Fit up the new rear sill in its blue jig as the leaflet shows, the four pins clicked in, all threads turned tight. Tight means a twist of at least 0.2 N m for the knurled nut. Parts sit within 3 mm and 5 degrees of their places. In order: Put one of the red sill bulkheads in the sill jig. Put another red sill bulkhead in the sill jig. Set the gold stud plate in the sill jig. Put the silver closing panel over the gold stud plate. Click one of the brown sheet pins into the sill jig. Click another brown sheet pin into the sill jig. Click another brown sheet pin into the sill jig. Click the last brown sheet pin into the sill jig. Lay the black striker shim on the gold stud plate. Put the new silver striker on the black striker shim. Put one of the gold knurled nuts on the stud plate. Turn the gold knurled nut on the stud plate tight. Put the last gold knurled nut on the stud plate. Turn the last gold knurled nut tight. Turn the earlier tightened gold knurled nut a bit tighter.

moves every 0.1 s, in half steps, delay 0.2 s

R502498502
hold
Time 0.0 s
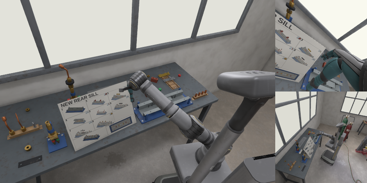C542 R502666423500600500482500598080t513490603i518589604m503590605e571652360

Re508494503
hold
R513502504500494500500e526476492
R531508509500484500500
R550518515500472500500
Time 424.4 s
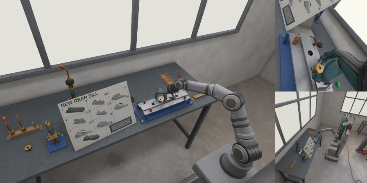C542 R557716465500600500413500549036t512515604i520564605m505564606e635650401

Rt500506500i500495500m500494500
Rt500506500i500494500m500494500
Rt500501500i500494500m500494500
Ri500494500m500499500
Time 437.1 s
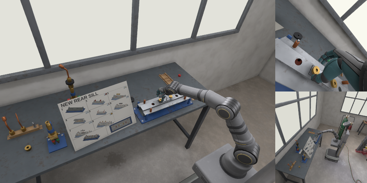C542 R556710465500600501470499595045t513511605i519568605m505568605e619646385

R552400444
R556412439
R551430445
R545442453
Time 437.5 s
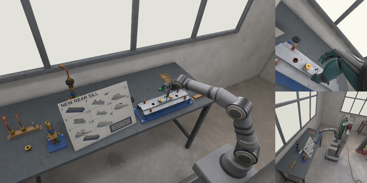C542 R562693458500600501470499595045t513511605i519568605m505568605e626639378

R531460466
R519476481
hold
hold
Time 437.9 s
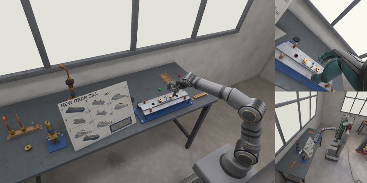C542 R569684450500600501470499595045t513511605i519568605m505568605e635634371

hold
R501500503
hold
hold
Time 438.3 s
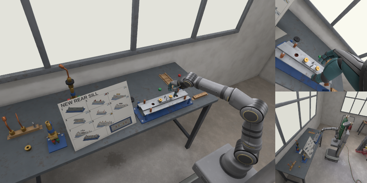C542 R569684450500600501470499595045t513511605i519568605m505568605e636633370

hold
hold
hold
hold
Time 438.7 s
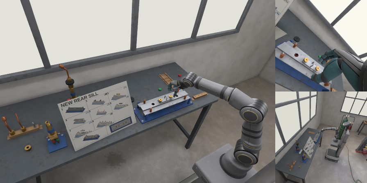C542 R569684450500600501470499595045t513511605i519568605m505568605e636633371

done
